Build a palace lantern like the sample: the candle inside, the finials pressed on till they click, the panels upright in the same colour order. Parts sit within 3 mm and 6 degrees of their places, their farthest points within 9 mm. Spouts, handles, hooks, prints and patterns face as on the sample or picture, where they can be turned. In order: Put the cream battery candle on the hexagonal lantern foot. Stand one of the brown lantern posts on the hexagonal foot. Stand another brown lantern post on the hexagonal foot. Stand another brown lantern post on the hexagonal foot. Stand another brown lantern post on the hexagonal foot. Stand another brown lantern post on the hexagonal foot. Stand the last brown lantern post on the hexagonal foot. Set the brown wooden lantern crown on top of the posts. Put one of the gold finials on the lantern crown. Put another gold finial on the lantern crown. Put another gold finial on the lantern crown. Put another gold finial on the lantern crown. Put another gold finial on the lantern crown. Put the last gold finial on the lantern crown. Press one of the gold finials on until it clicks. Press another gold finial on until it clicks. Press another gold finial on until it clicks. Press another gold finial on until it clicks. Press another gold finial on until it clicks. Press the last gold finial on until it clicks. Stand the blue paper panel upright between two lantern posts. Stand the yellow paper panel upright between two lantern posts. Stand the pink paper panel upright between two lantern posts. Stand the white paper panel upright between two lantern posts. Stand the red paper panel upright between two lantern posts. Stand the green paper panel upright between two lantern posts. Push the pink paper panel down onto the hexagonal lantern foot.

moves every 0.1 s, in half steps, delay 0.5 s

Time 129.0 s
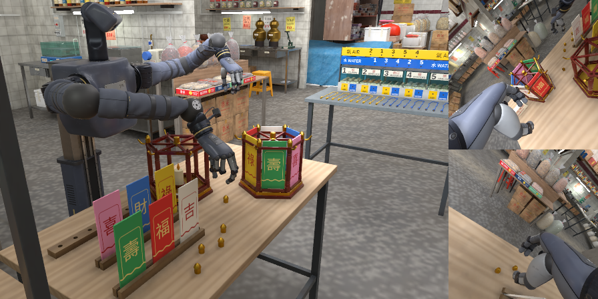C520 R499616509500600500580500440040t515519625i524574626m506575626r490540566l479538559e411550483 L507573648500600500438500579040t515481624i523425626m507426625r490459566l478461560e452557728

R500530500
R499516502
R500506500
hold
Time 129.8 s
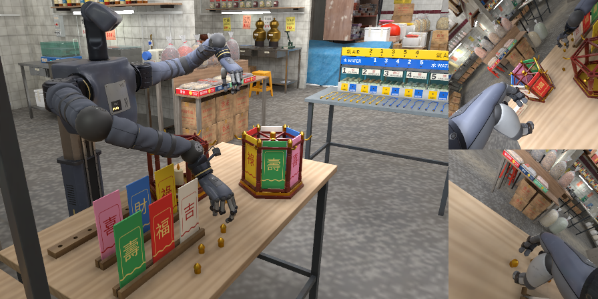C520 R499646510500600500580500440040t515519625i524574626m506575626r490540566l479538559e416564486 L507573648500600500438500579040t515481624i523425626m507426625r490459566l478461560e451557728

R503516495t500506500i500494500m500494500
R505534491
R503542495t500502500i500498500m500499500l500501500
R501536498t501507499i500497499m500497499r500500499l500501499
R500526500t500501500i500499500m500499500r500500501l500500501
R500514500i500499500l500500501
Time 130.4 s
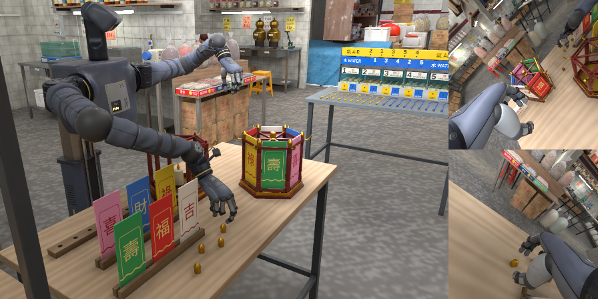C520 R499647509500600500580500440040t515519625i524574626m506575626r490540566l479538559e416564486 L507573648500600500438500579040t515481624i523425626m507426625r490459566l478461560e451557728

R500506500r500500501
hold
hold
Rt500505500i500495500m500495500
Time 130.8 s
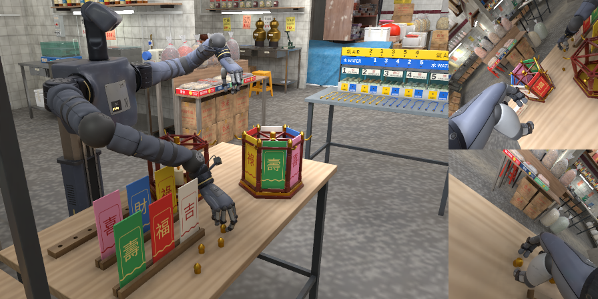C520 R499655508500600500580500440031t515524624i524570625m506571625r490540566l479539559e417569487 L507573648500600500438500579040t515481624i523425626m507426625r490459566l478461560e451557728

hold
Rt500505500i500495500m500494500
Rt500505500i500494500m500494500
Rt500504500i500495500m500494500
Rt500505500i500494500m500494500
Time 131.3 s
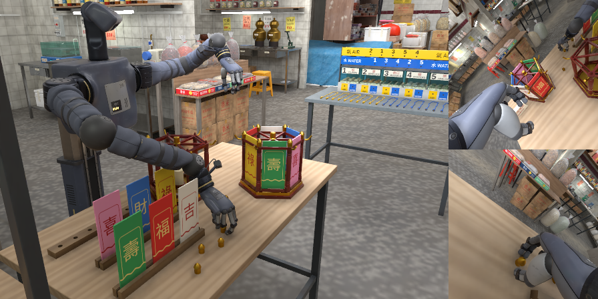C520 R500657508500600500580500440029t515525625i524569625m506569626r490540566l478539560e417571488 L507573648500600500438500579040t515481624i523425626m507426625r490459566l478461560e451557728

Rt500501500i500494500m500494500
Rt500503499i500498499m500498499
Rt501508497i499497498m500497497r500500498l501500498
Rt501514496i499497498m500497497r500500497
